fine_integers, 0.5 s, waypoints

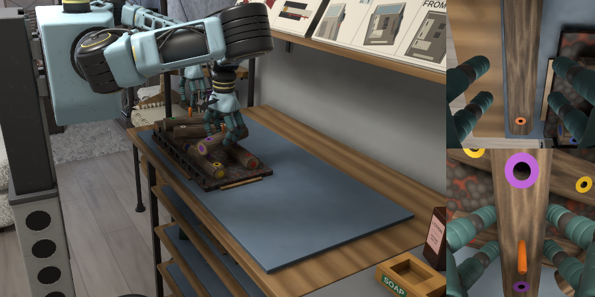R 387 -84 110, 0 1 -100, -40 92 1, 37, tips 18 -26 130, 19 27 131, -19 27 131, -19 -26 131. L 428 272 105, 0 0 -100, 11 -99 0, 52, tips 19 34 131, 19 -34 131, -19 -34 131, -19 34 131. Base. Camera -53 -1084 572, 37 83 -41, 92 -40 1
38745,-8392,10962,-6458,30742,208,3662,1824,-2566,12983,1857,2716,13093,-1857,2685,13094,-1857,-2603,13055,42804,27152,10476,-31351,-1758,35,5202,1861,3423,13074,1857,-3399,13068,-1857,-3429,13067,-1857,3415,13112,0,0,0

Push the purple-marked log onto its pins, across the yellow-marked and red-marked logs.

38751,-8364,8550,-6463,30752,207,2206,1823,533,11582,1857,-2070,10003,-1857,-2199,9903,-1857,2097,10156,42798,27156,10482,-31348,-1759,34,5235,1861,3379,13007,1857,-3461,13073,-1857,-3416,13072,-1857,3388,13067,3,-7,0
